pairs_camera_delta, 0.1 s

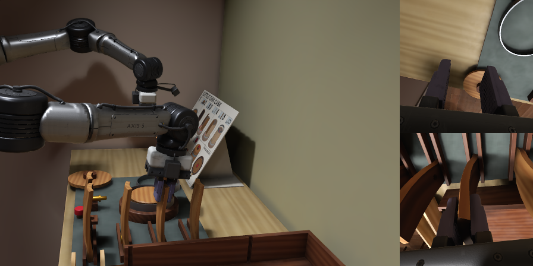R -85 140 939, -20 95 22, 94 13 30, 13. L -184 -49 1402, -9 92 39, 22 40 -89, 40. Base. Camera 548, 6 -96 -27

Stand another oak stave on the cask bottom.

R: position x=+1 y=-17 z=-4 grip=-13 | L: position x=+0 y=+0 z=+0 rotation rx=-0.1 ry=+0.0 rz=+0.0
